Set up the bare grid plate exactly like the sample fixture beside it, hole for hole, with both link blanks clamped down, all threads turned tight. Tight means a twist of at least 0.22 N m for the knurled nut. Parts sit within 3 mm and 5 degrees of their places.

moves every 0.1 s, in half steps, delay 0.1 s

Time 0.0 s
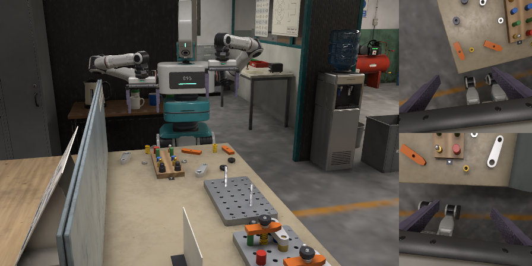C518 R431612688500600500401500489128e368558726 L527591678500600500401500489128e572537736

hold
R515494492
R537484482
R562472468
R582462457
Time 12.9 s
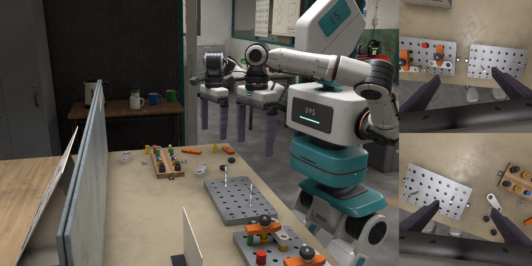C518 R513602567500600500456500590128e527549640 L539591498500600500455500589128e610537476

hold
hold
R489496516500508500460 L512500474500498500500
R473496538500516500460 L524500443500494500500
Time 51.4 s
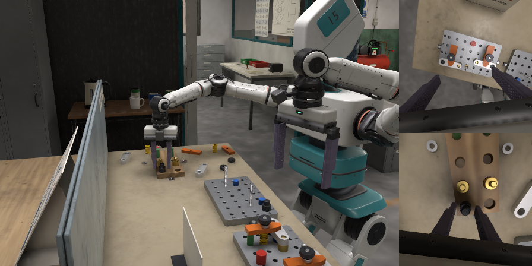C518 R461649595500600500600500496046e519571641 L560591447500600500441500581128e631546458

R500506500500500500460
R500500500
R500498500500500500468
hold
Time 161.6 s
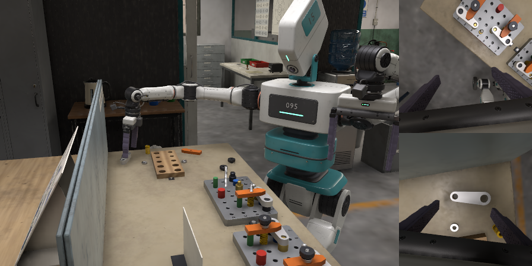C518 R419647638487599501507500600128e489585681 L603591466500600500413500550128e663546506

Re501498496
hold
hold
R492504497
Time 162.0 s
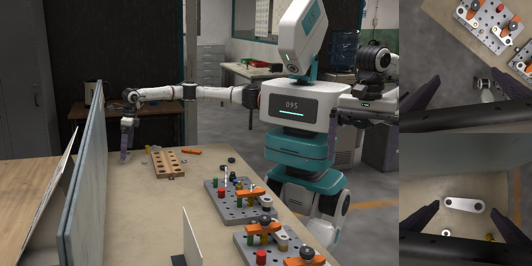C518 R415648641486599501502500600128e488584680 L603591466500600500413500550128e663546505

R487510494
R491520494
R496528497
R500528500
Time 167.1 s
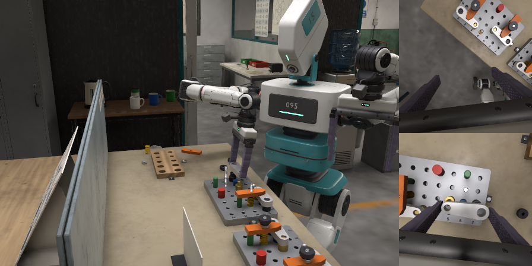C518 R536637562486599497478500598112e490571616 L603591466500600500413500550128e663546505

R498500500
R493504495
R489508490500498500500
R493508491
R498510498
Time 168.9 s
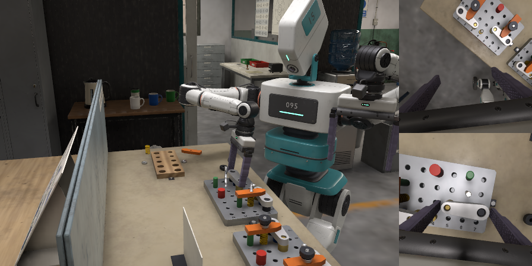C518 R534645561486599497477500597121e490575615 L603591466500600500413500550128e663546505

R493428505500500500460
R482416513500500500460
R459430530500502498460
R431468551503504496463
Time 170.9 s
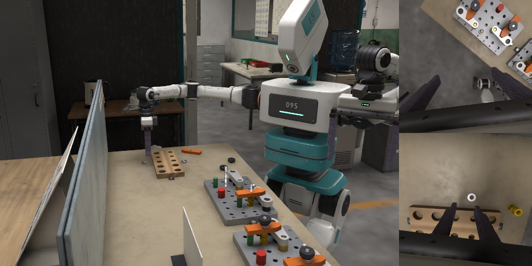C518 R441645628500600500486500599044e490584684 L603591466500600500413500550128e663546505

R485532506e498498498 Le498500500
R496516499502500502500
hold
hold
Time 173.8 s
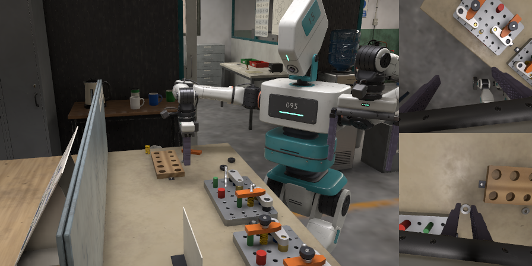C518 R490635576499600501487499599025e482577652 L603591466500600500413500550128e663546505

R591480405
R591478405
R591480405
R591480405
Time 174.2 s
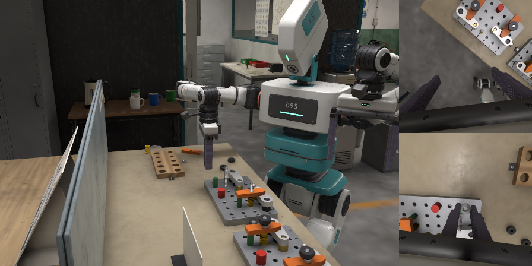C518 R510631555500600501487499599025e486573627 L603591466500600500413500550128e663546505

R591480405e556476396
R591480405
R588482407
R581486412
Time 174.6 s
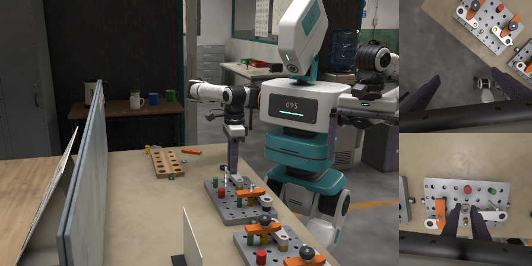C518 R531626534500600502487498599025e498569604 L603591466500600500413500550128e663546505

R562498431
R540510456
R518510479
hold
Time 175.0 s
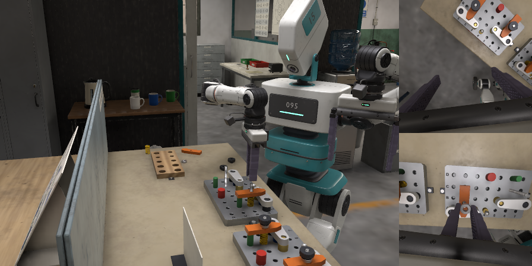C518 R543626521500600501487499599025e513568589 L603591466500600500413500550128e663546505

hold
hold
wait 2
R500508500
R500518500
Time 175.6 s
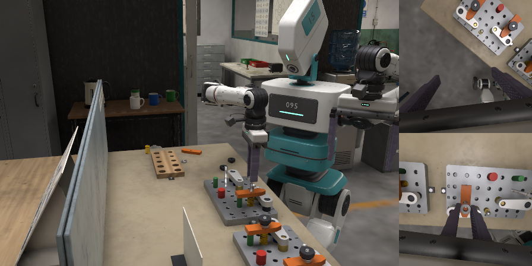C518 R543627521500600500487500599025e513568589 L603591466500600500413500550128e663546505

R500524502
R500526500
R500528500
R500530500
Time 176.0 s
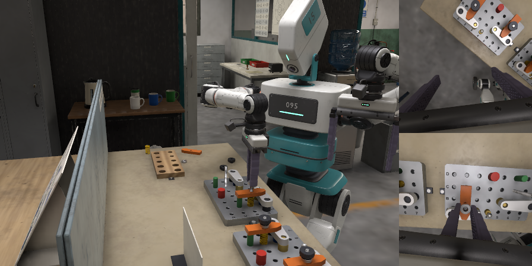C518 R543631521500600501487499599025e512571589 L603591466500600500413500550128e663546505

R500526500
R500518500
hold
R500502500
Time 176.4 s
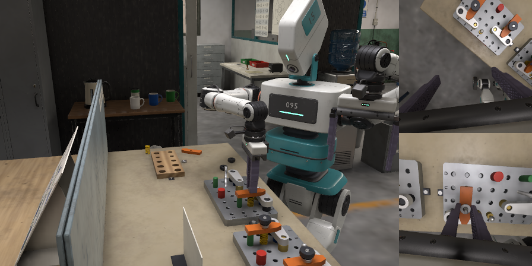C518 R543637521500600501487499599025e512574589 L603591466500600500413500550128e663546505

hold
hold
R500502500500500500510
hold
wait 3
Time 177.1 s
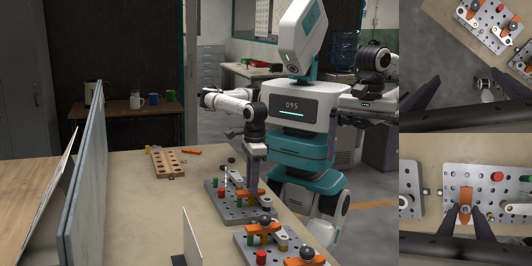C518 R543637521500600501487499599035e512574589 L603591466500600500413500550128e663546505

hold
R500488500
R500470500
R500450500
R500436500
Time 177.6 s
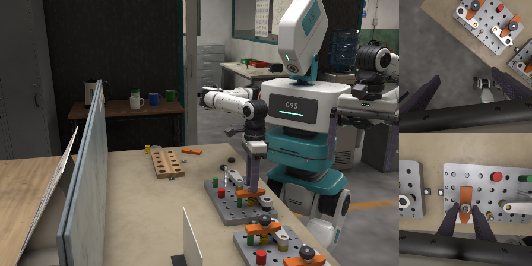C518 R543634521500600500487500599035e512572589 L603591466500600500413500550128e663546505

R500434500
R500448500
R500468500
R500488500
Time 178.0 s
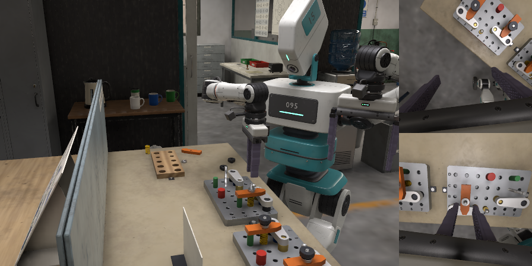C518 R543621521500600500487500599035e514566589 L603591466500600500413500550128e663546505

hold
hold
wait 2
B499500499
B492500489
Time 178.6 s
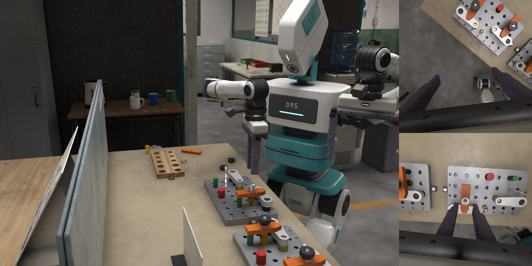C518 R543619521500600501487499599035e514565589 L603591466500600500413500550128e663546505

B481500473
R499498504 L499498504 B474501463
L499496506 B476501467
B486500482
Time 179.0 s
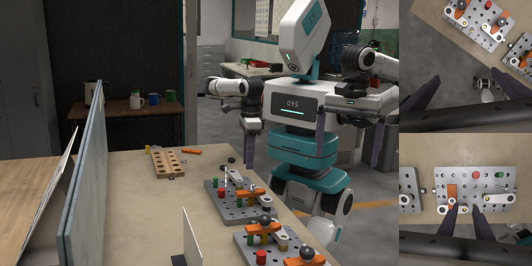C518 R541619534500600500495500600035e517565601 L596591474500600500418500557128e660546507

L501504494
hold
hold
hold
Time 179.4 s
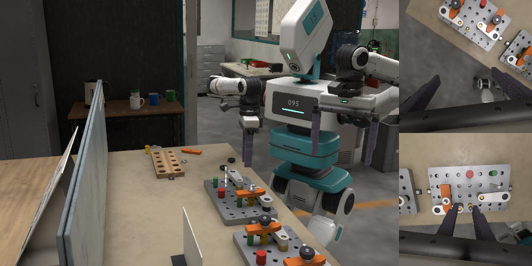C518 R540620536500600500497500600035e519565607 L594591476500600500419500558128e659546509

hold
hold
R488490514500500500505
R472482534
R451492561
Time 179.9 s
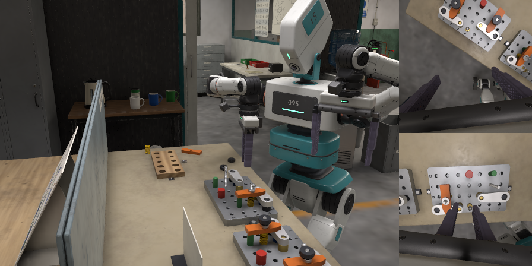C518 R539619537500600501497499600035e518565608 L595591476500600500419500558128e659546509

R434506582500502500500
R424516595
R421518598502502498500
R421518600
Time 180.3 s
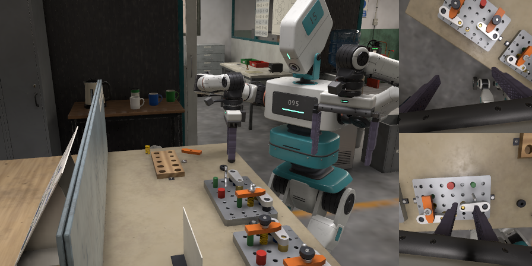C518 R526619554499600499498501600040e504566625 L594591476500600500419500558128e659546509

R421518600502502500500
R419520600
R419520600
R421518598502502498500e489512604
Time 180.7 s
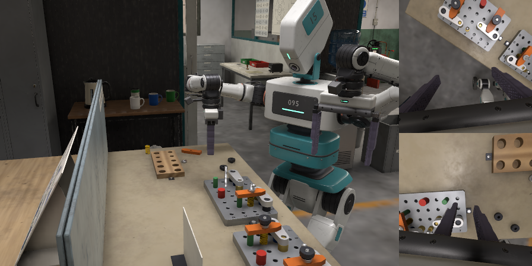C518 R508623576500600500499500600040e494571648 L595591476500600500419500558128e659546509

R421518598
R421518598502502500500
R421518598
R421518598502502500500
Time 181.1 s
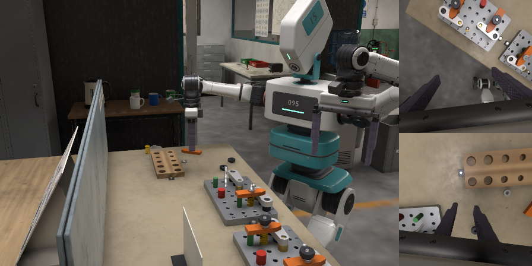C518 R490627598500600500500500600040e493575671 L595591476500600500419500558128e658546509

R421518598
R421518596502502502500
R419518596
R419518598500502500500
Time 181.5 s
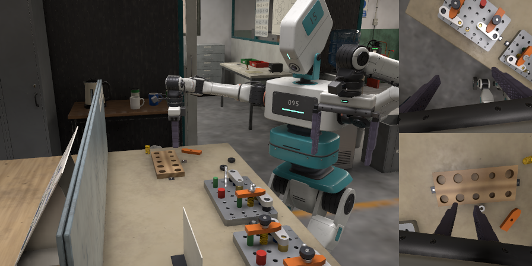C518 R473631619500600500502500600040e497579689 L595591476500600500419500558128e659546509

R421518598
R421518598502502502500
R421518596502502502500e513500522
R422520594e508498513
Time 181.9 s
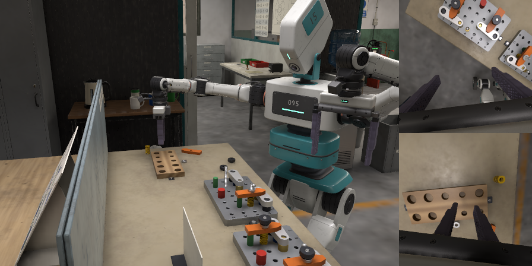C518 R455635641500600500503500600040e501582698 L595591476500600500419500558128e659546509

R426520589502502502500e501500504
R444524568
R465526541
R483518517
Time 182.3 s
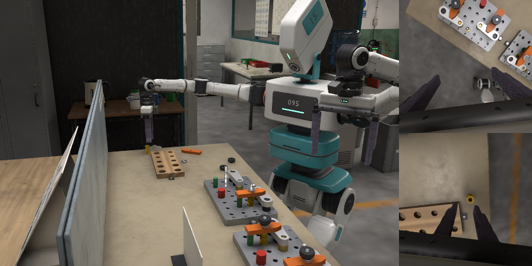C518 R440640660501600500504500600040e502582700 L594591476500600500419500558128e659546509

hold
hold
hold
R498500500500502500500
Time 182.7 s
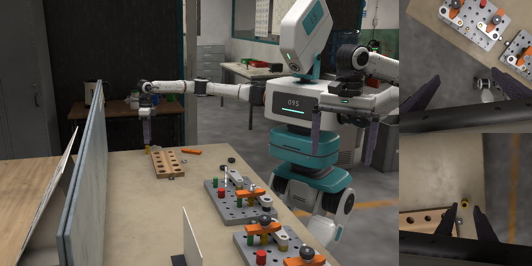C518 R438642662500600501504499600040e502583700 L595591476500600500419500558128e659546509

hold
R500512498
R501534496
R499544496
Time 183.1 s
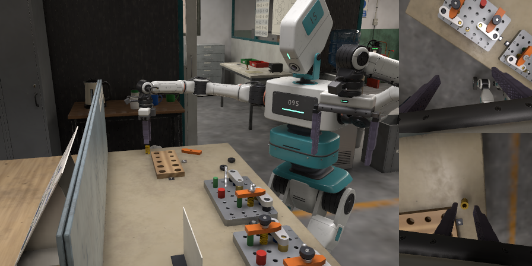C518 R437643662500600501505499600040e502583700 L595591476500600500419500558128e659546509

R498540498
R500526500500500500460
hold
R500502500
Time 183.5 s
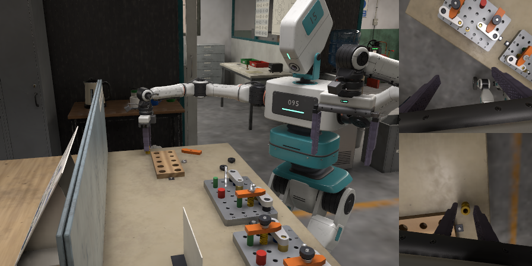C518 R437652662500600501505499600040e502584700 L594591476500600500419500558128e659546509

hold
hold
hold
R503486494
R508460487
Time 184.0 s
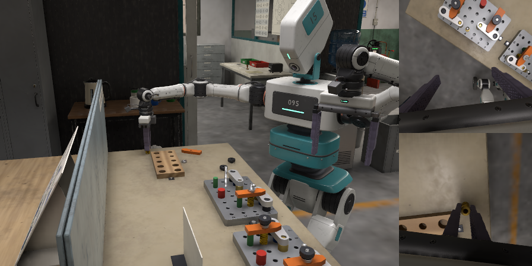C518 R437652662500600501505499600021e502584700 L595591476500600500419500558128e659546509

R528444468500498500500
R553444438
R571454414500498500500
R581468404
